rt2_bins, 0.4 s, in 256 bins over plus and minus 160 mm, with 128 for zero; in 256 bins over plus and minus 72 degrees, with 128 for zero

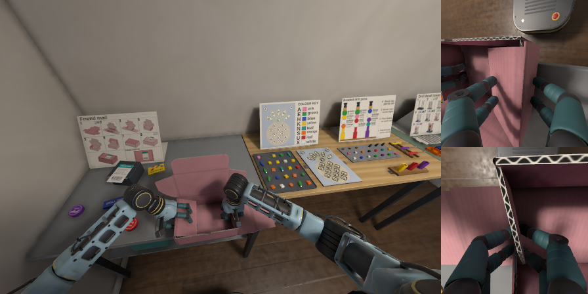R 421 -105 799, 3 0 -100, 1 100 0, 0, tips 17 0 125, 19 13 128, -19 7 127, -19 -7 127. L 414 102 836, 1 -45 -90, -2 90 -45, 55, tips 19 36 131, 19 -35 131, -19 -35 131, -19 35 131. Base. Camera 136 -12 1445, 75 -11 -65, -15 -99 0

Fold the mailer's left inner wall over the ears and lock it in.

0 128 128 128 128 128 128 255 128 128 128 128 128 128 128 128 128 128 128 128 128 130 123 143 128 128 150 128 128 128 128 128 128 128 128 128 128 128 128 128 128 128
